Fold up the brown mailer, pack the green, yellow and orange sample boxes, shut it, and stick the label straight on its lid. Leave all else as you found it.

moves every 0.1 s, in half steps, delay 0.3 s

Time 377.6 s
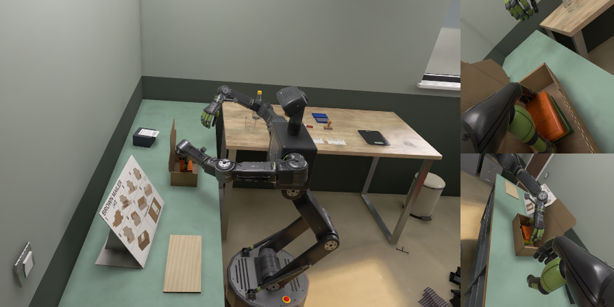C530 R491732735491599485449483416036t515521624i521572625m504572625r487573621l472575610e573716773 L461767676498599511512511401096t516517621i521402627m504404625r487404622l472393600e514718593

Lt499499501i501485493m500489496l500501501
Lt500496503i501493496
Lt500496502
L502496498t501499500i500498498
L502492498
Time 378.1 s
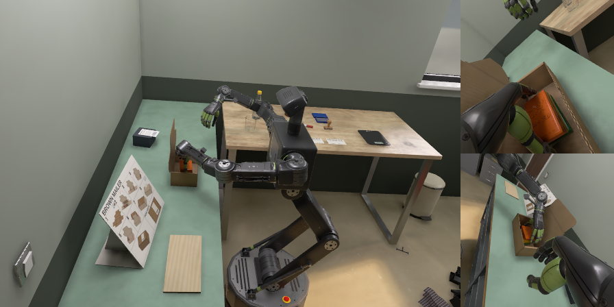C530 R491732735491599485449483416036t515521624i521572625m504572625r487573621l472575610e573716773 L461768676498599511513511401096t515522618i521390622m504387622r487387618l472389597e514718592

L504484498t499500499i500496497
L504462498t499500500i500496497
L504440496i500496497
L507430492500498500500i500496497
L511436489500496500500e495460484
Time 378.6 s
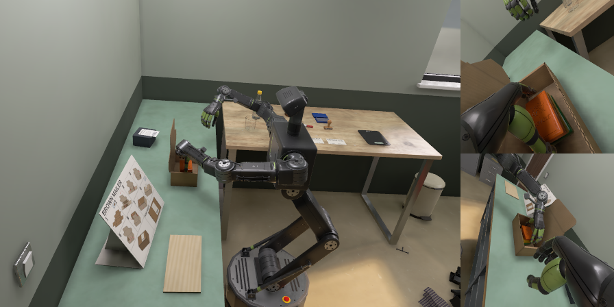C530 R491732735491599485449483416036t515521624i521572625m504572625r487573621l472575610e573716772 L461766676498599511513511401096t516519619i521391623m504387621r487387618l472389598e513716592

L509460491
L504486494
hold
hold
hold
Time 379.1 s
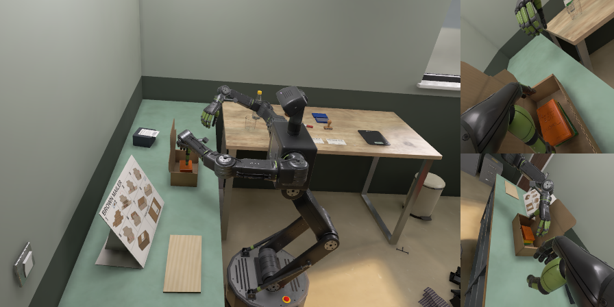C530 R491732735491599485449483416036t515521624i521572625m504572625r487573621l472575610e573716772 L462752675498599511514511402096t515519619i521391623m504387621r487387618l472389598e513709588

hold
hold
L504496496
hold
hold
hold
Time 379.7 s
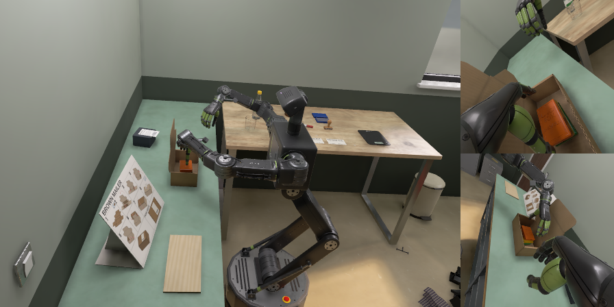C530 R491732735491599485449483416036t515521624i521572625m504572625r487573621l472575610e573716772 L462752675498599511514511402096t515519619i521391623m504387621r487387618l472389598e513709588

hold
Lt500498501i501497498m500501501
Lt500496502i501501500m500503502r501502501l500501501
Lt500493504i500503501m500506503r501504503l500503502
Li500502501m500506503r500506503l499504503
Lr500505503l500505503
Ll500504503
hold
Ll500501501
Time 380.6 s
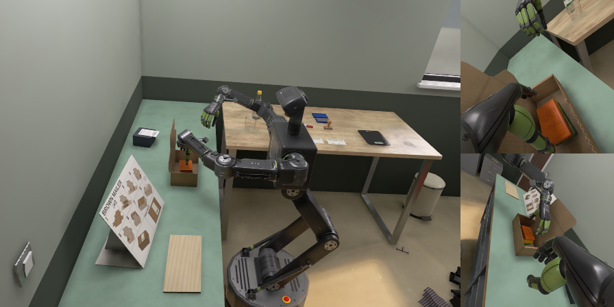C530 R491732735491599485449483416036t515521624i521572625m504572625r487573621l472575610e573716772 L462752674498599511514511402096t515513623i521396625m504392624r488391621l472392600e513709588

R504492498 L504494496
R504480498e502478500 L504480496e500482504
R502462498e500460500 L502462498e500462506
R502450496e500450500 L502450498e499452508
R502450496e500450500 L502450498e500454506
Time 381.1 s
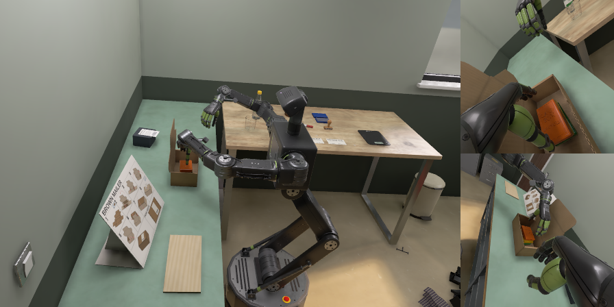C530 R491731735491599485449483416036t515521624i521572625m504572625r487573621l472575610e574714773 L462752674498599511514511402096t515512623i521394624m504393625r488393622l472396602e513708587

R502452498e500454500 L502452498e500454506
R504462498e500464500 L502462498e500462506
R504478498e500480500 L504478498e500478506
hold
hold
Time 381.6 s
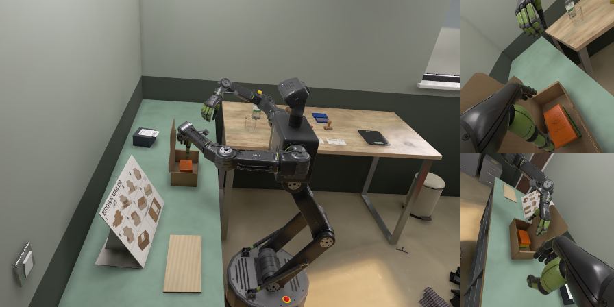C530 R491720735491599485449483416036t515521624i521572625m504572625r487573621l472575610e573703773 L462740674498599511514511402096t515512623i521394624m504393625r488393622l472396602e513697588

L502498496
hold
hold
B499496497
B497486491
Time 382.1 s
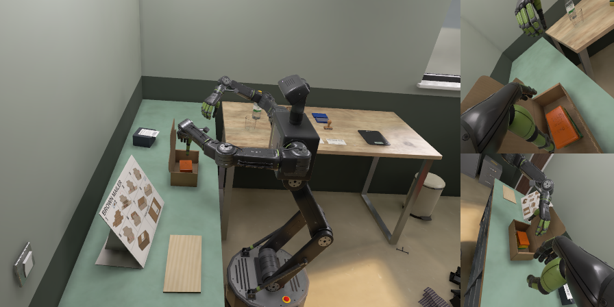C530 R491717735491599485449483416036t515521624i521572625m504572625r487573621l472575610e573701773 L462738674498599511514511402096t515512623i521394624m504393625r488393622l472396602e513694587

B494474483
B491464477
B490460475
B491462476
B493471481
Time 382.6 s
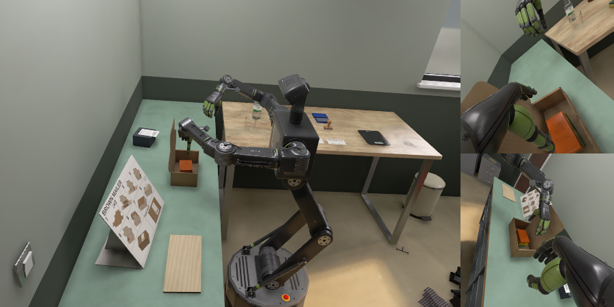C530 R495717745491599486446483417036t515521624i521572625m504573625r487573621l472575610e581701783 L464738685499599512511512401096t515512623i521394624m504393625r488393622l472396602e512694602

B496484489
hold
hold
hold
hold
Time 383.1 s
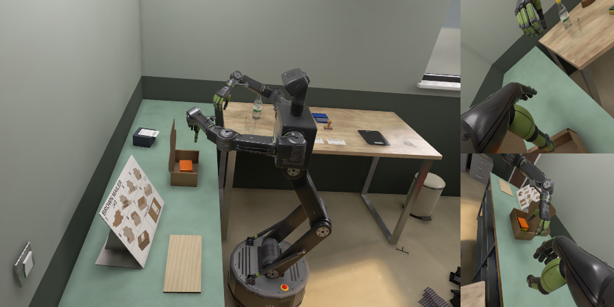C530 R506718770489598486441482421036t515521624i521572625m504572625r487573621l472575610e592700797 L471738713499599510504510401096t515512623i521394624m504393625r488393622l472396602e512694619

hold
hold
hold
hold
hold
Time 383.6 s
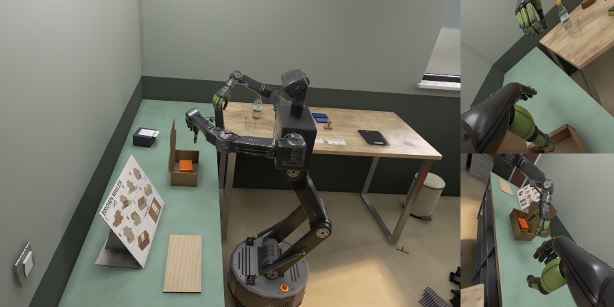C530 R505717769489598486441483421036t515521624i521572625m504572625r487573621l472575610e592701797 L471738711499599511504511401096t515512623i521394624m504393625r488393622l472396602e512694619

hold
R488500492490510496500 L509494476506488508500t500491501i500512501m500513500r500512500l500509505
R473502485482520493500e496474502 L514490453510474514500
R467500481480524493500e488492500 L518486439515470516500i500508500m500512500r500511500l500509504
R465498479478524493500 L520486439517472515500t500495500i500504500
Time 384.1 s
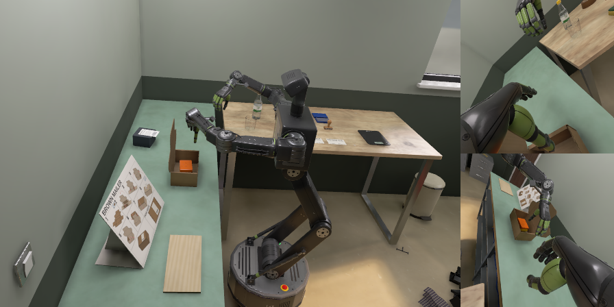C530 R505717768490598486440482422036t515521624i521572625m504572625r487573621l472575610e592699797 L471738710499599512505512401096t515512623i521395624m504394625r488394622l472396602e512694614

R465500479478524493500 L522490441515472516500i500501500m500501500r500502500l500502501
R465502481478524493500 L522490445515472516500t500491501i500505500m500502500
R467502481478524493500 L522490447514472514500t500496500i500501500
R467502481478524493500 L520490445514472514500t500499500m500501500e520524435
R467502479478524493500 L520488445515470516500
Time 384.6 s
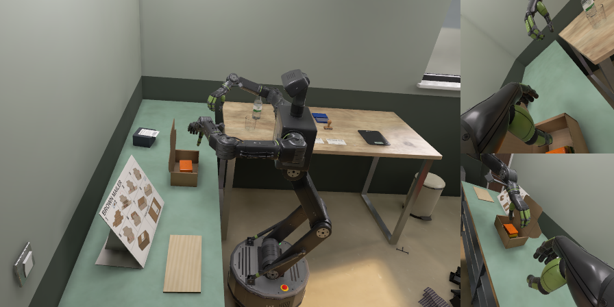C530 R495718762492594468423474442036t515521624i521572625m504572625r487573621l472575610e586703796 L474735695479595521528527408078t515501624i521407625m504407625r488407622l472406607e514687588

R467502479478524493500 L518488445515470516500
R467500479478524493500 L516488445517470515500
R465502479478524493500 L516490445515470516500
R467502481480524493500 L518488445515472518500
R467502481478524493500 L514488449515472518500
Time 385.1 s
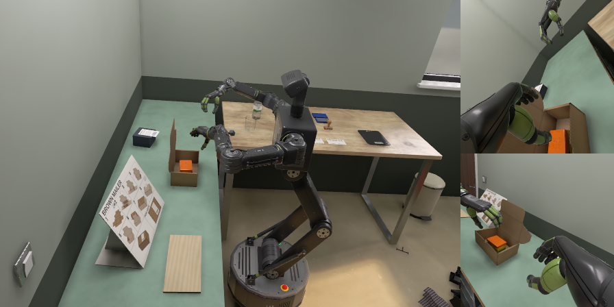C530 R486719757490586450410471467036t515521624i521572625m504572625r487573621l472575610e582710795 L479732681459588526547544423074t515498624i521408625m504409625r488407622l472406608e521699572

R467502479478524493500 L499482468515470516500
R467504479478524493500 L482474491513470516500
R467502481478524493500e488506494 L470470505513472516500e483518541
R467502481478524493500 L464468509515472516500e481516545
R469502479480524493500 L466466509515470516500e480518551
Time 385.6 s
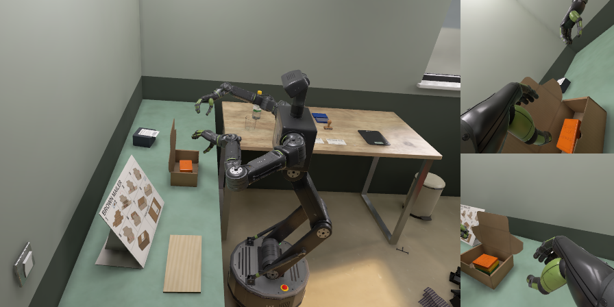C530 R476720751484575436404474494036t515521624i521572625m504572625r487573621l472575610e578714793 L480727669440576524557562446075t515498624i521408625m504409625r488407622l472406608e525711568

R469504477480524493500 L468468509515470516500e480520557
R469500477478524493500 L466466509515472518500e482516557
R469500477478524493500 L466464509515470518500
R469502479478524491500 L466466509515470516500
R469502479478524491500 L466468511515472516500
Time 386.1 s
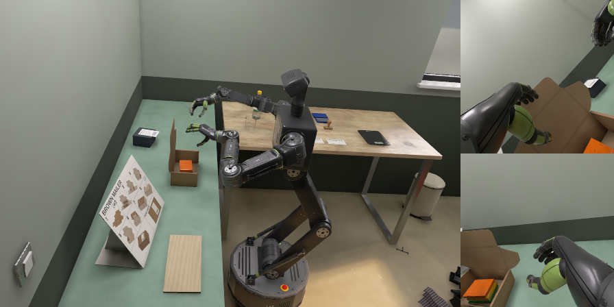C530 R466721746473563427404483520036t515521624i521572625m504573625r487573621l472575610e574716791 L469719672425564515559576471075t515498624i521408625m504409625r488407622l472406608e520715582

R469502477478524493500 L464468509513472516500
R471500477480522493500 L468468509513472516500
R483500485488514496500 L482478505508482512500
R496498494
hold
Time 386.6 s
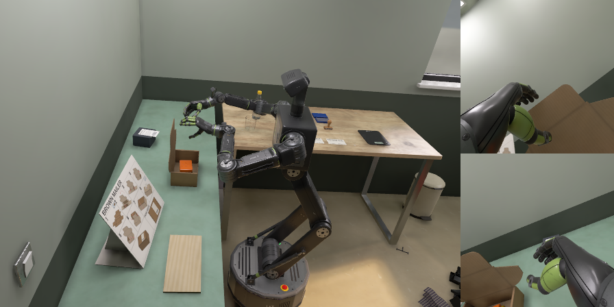C530 R456722741461549422410497543036t515521624i521572625m504572625r487573621l472575610e567720787 L459710674414551500551586497075t515498624i521408625m504409625r488407622l472406608e516718599

R504496498500500500500
L498500496
L470510491e498494494
L441522486e500496490
L433528486e502502496
